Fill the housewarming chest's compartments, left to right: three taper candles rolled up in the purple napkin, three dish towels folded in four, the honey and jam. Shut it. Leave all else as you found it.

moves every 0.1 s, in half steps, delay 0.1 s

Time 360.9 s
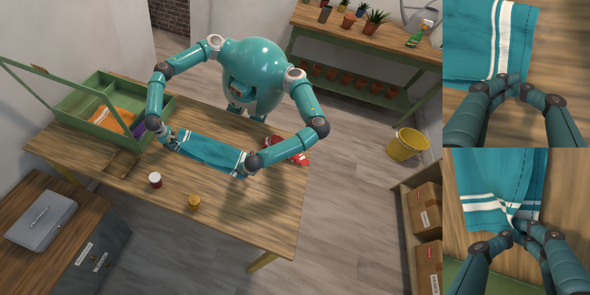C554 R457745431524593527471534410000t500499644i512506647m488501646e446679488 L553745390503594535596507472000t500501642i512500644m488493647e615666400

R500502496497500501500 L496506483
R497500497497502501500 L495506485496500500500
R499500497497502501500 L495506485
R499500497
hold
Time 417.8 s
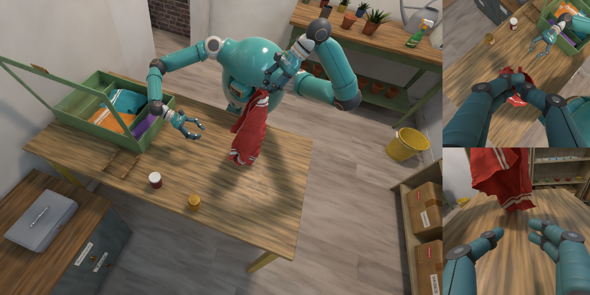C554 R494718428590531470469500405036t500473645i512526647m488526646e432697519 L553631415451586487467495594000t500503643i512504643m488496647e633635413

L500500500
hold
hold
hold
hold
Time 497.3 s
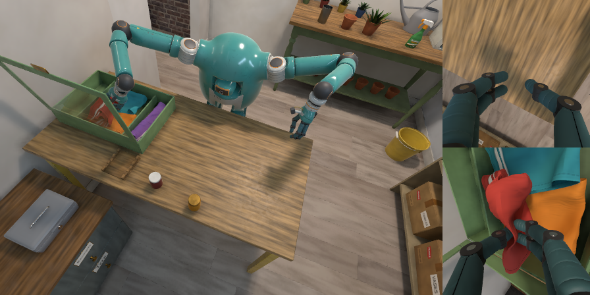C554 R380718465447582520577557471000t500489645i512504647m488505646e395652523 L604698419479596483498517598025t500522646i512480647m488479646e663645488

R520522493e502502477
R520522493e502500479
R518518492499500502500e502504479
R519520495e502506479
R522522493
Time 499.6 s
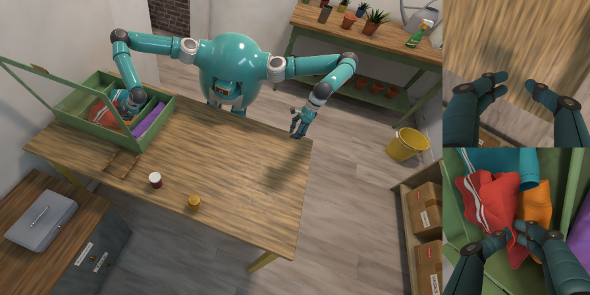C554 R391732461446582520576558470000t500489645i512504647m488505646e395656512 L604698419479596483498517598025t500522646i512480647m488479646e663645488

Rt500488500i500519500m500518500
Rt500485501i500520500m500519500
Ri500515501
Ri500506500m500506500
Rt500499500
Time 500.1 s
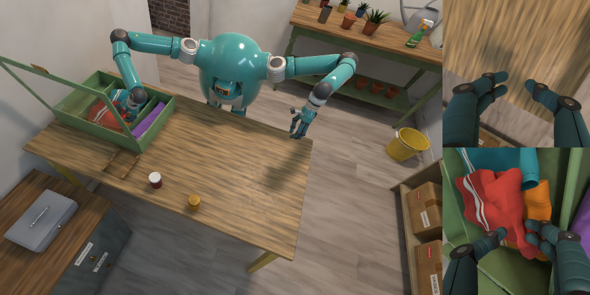C554 R391732461446582520576558470030t500476645i512523646m488523646e395656511 L604698419479596483498517598025t500522646i512480647m488479646e663645488

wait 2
R500498500
hold
R502498501
R503498499
hold
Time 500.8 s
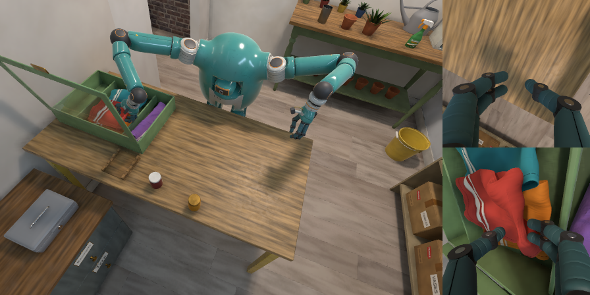C554 R391732461446582520576558471032t500475645i512524646m488524646e395656511 L604698419479596483498517598025t500522646i512480647m488479646e663645488

R501498498
hold
R502498501
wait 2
R501500498
hold
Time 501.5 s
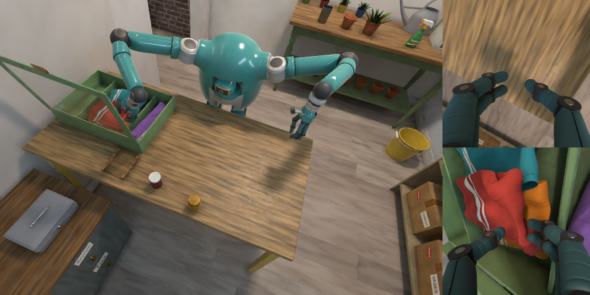C554 R392731461446582520576558470032t500475645i512524646m488524646e395655511 L604698419479596483498517598025t500522646i512480647m488479646e663645488

hold
hold
R512484496
R523468491
R528462489
R530464490
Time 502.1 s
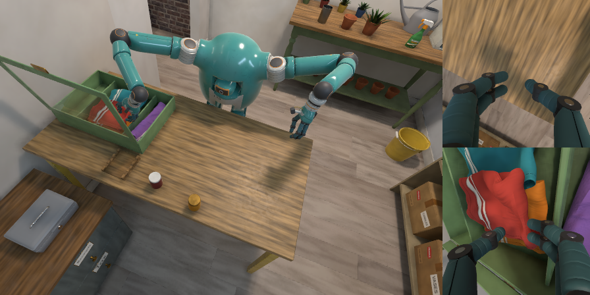C554 R394728460446582520576558470032t500475645i512524646m488524646e395655510 L604698419479596483498517598025t500522646i512480647m488479646e663645488

R530464490
R530466490501500498500
R531468491497500497500
R534470489495498496500
R536472490494498493500
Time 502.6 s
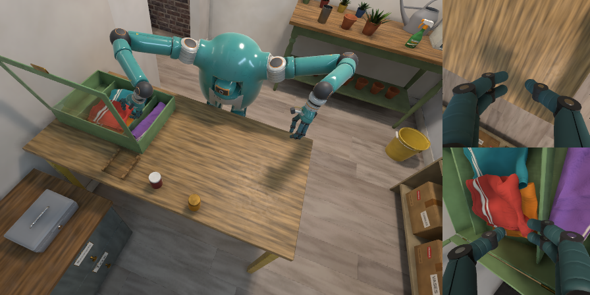C554 R402719457447583519577556470032t500475645i512524646m488524646e397653507 L604698419479596483498517598025t500522646i512480647m488479646e663645488

R536472490494498493500
R536472490493498495500e507482492
R537472488493498495500e509482488
R537472488496498494500e507488488
R534472489496498494500e504494491
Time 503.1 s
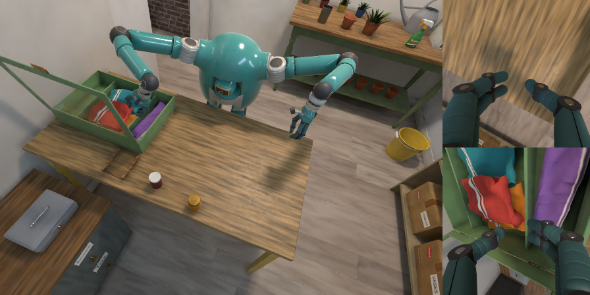C554 R412711454451586513580551468032t500475645i512524646m488524646e398649505 L604698419479596483498517598025t500522646i512480647m488479646e663645488

R536472490494498493500e506492490
R536472490493498495500
R536472490493498495500
R536472490494498493500
R536472490494498493500
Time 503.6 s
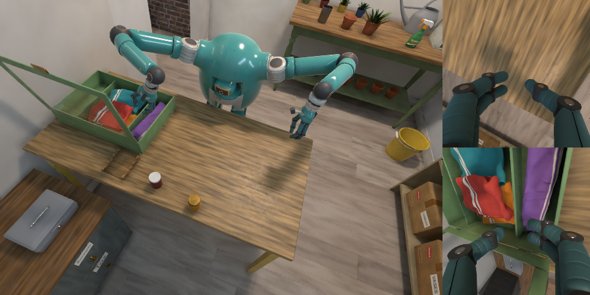C554 R422704451455589507583545467032t500475645i512524646m488524646e400647502 L604698419479596483498517598025t500522646i512480647m488479646e663645488

R537472488493498495500
R537472488493498495500
R531474491496498494500
R519484495
hold
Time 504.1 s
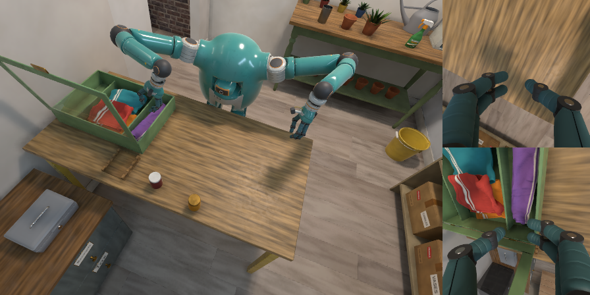C554 R431696448459591501586538467032t500475645i512524646m488524646e402645499 L604698419479596483498517598025t500522646i512480647m488479646e663645488

hold
R500500500
R504500495498498499500t500495500i500505500m500505500
R526504476490494494500t500487500i500513500m500513500
R549506455482490487500t500479500i500521500m500521500
R561508442479488483500t500481500i500519500m500519500
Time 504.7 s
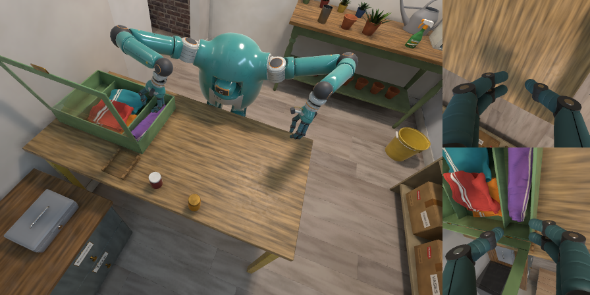C554 R434696445462592497588535467042t500470645i512529647m488529646e403644497 L604698419479596483498517598025t500522646i512480647m488479646e663645488

R562508438477486483500
R563508441477486483500e511498476
R561508442477486483500
R562508440477486483500
R562512440477486483500
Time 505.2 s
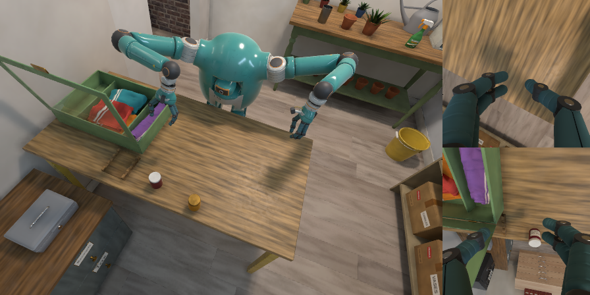C554 R451698429478594474595515473079t500451645i512547647m488547646e406645489 L604698419479596483498517598025t500522646i512480647m488479646e663645488

R559510437480486484500
R555514435485486488500
R552516432488486493500
R550518431493486497500
R547518428494484500500e539512449
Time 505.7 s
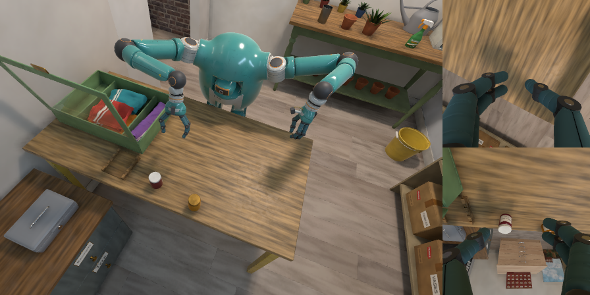C554 R467701411493590458599501485079t500451645i512547647m488548646e411649479 L604698419479596483498517598025t500522646i512480647m488479646e663645488

R547520428494484500500
R547520428494486500500
R545520427496486500500
R545520427496484500500
R545522427494484500500
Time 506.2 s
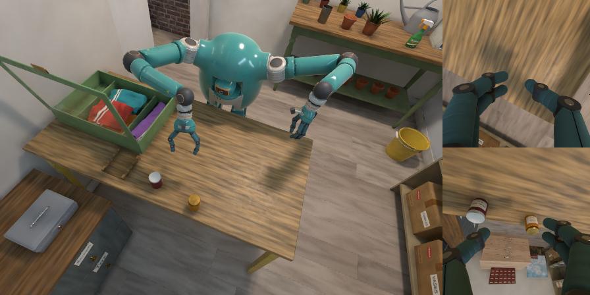C554 R479706391499588453600500498079t500451645i512547647m488548646e423654465 L604698419479596483498517598025t500522646i512480647m488479646e663645488

R542524428494486500500
R538528429496488500500
R529536430e553526467
R523544429498498499500e557526468
R519546428
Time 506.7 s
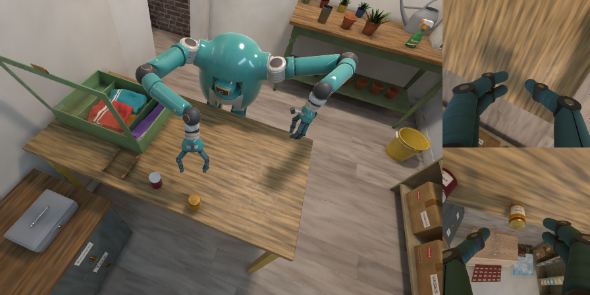C554 R490714371504587451599501510079t500451645i512547647m488548646e437661454 L604698419479596483498517598025t500522646i512480647m488479646e663645488

R517546434
R509530459
hold
hold
hold
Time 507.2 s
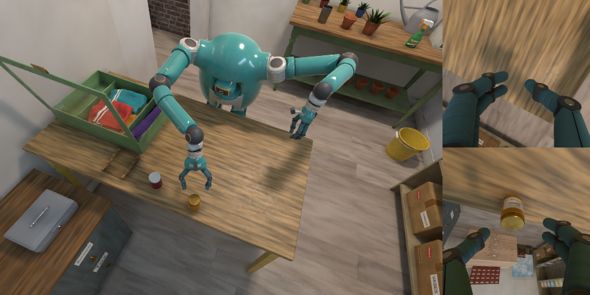C554 R493723358505587451599501510079t500451645i512547647m488548646e449668448 L604698419479596483498517598025t500522646i512480647m488479646e663645488

R497516492
R495530485
R494538483
R494536483
R496538481
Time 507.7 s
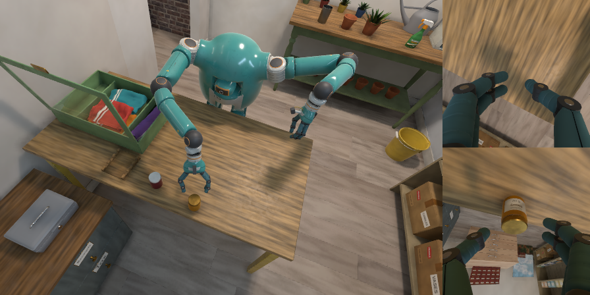C554 R492727356504587450599501510079t500451645i512547647m488548646e451671448 L604698419479596483498517598025t500522646i512480647m488479646e663645488

R497536480
R499536480
R501534481
R503536482
R503534482
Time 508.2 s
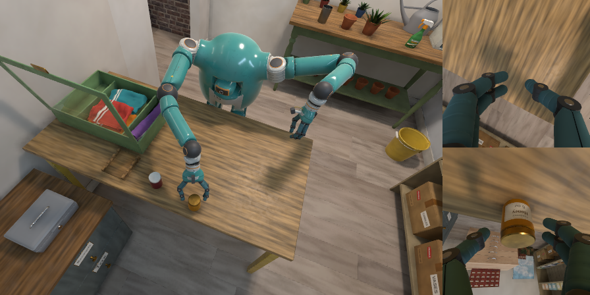C554 R491737350505587451599501510079t500451645i512547647m488548646e458678446 L604698419479596483498517598025t500522646i512480647m488479646e663645488

R502520488
R500506496
hold
hold
Rt500506500i500495500m500495500
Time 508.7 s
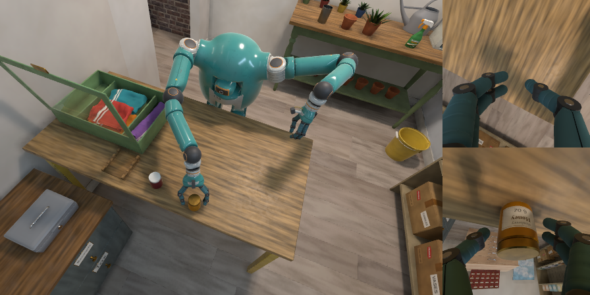C554 R491742348505587451599501510079t500451645i512547647m488548646e463681446 L604698419479596483498517598025t500522646i512480647m488479646e663645488

hold
Ri500495500m500495500
Rt500505500i500495500m500495500
Rt500504500i500495500m500495500
Rt500505500i500495500m500495500
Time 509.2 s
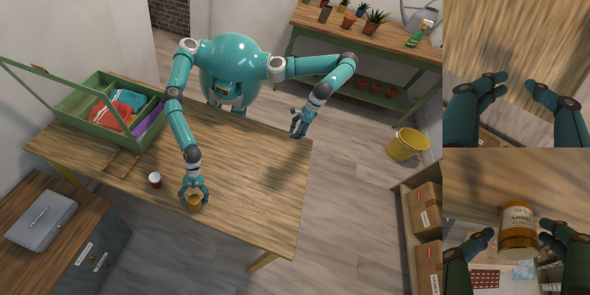C554 R491742348504587450599501510066t500458645i512541647m488541646e463681446 L604698419479596483498517598025t500522646i512480647m488479646e663645488

Rt500505500i500495500m500495500
Rt500505500i500495500m500495500
Rt500505500i500495500m500495500
Rt500505500i500495500m500495500
Rt500505500i500499500m500495500
